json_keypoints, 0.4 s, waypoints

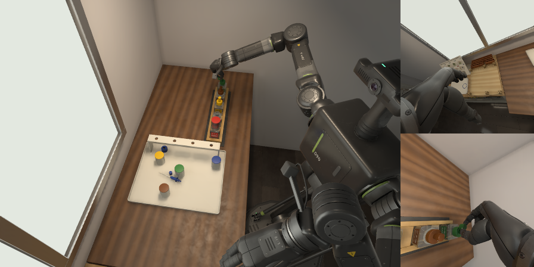R 190 -747 175, -31 -14 -94, 50 -87 -3, 3, tips 16 33 124, 17 57 126, 6 45 63, -10 43 56, -22 42 51. L 478 234 561, 0 0 -100, -100 0 0, 96, tips 15 12 123, 21 -106 124, 4 -106 125, -13 -107 122, -28 -104 102. Base. Camera 618 339 1154, -17 -59 -79, -96 28 0
{"right": {"points": [227.0, -729.7, 287.4, 184.1, -736.7, 174.9, 195.8, -757.0, 174.2], "thumb": [16.4, 32.6, 124.0], "index": [16.9, 57.4, 125.5], "middle": [6.3, 44.7, 62.9], "ring": [-10.1, 42.6, 56.0], "little": [-21.8, 41.8, 50.6]}, "left": {"points": [478.0, 233.5, 680.6, 419.7, 234.0, 560.7, 535.7, 234.0, 560.4], "thumb": [15.0, 12.0, 123.1], "index": [21.1, -105.7, 124.2], "middle": [4.0, -106.2, 125.3], "ring": [-12.5, -106.9, 121.5], "little": [-28.1, -104.4, 102.2]}, "base": [0.0, 0.0, 0.000]}

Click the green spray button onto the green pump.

{"right": {"points": [202.8, -749.7, 281.7, 160.0, -754.7, 169.2, 168.7, -773.5, 168.6], "thumb": [18.2, 45.7, 119.9], "index": [18.2, 45.4, 121.5], "middle": [6.3, 44.8, 63.4], "ring": [-10.2, 42.9, 55.7], "little": [-21.4, 41.8, 50.5]}, "left": {"points": [478.4, 234.0, 680.4, 420.3, 234.1, 560.4, 536.3, 234.1, 560.3]}, "base": [0.3, 0.0, 0.000]}
